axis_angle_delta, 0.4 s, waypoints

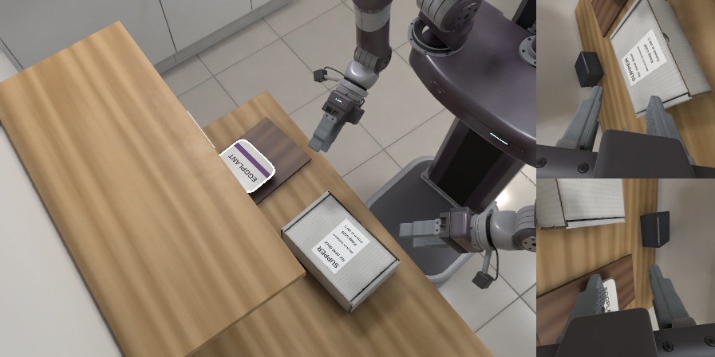R 421 -190 201, 81 15 -57, 56 10 82, 50. L 439 94 224, 48 -64 -60, -40 45 -80, 50. Base. Camera 841 193 1194, -25 -36 -90, -75 66 -5

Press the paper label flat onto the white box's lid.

done
